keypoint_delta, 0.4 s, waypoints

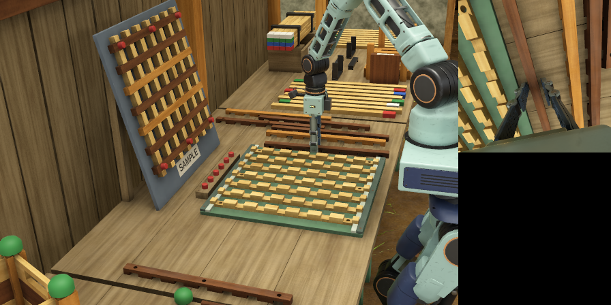R 242 848 1859, 0 100 0, 31 0 95, 34. Base. Camera 873, -2 42 91, 100 6 0

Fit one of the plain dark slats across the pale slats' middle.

R500499499508501522494501479 B500500500
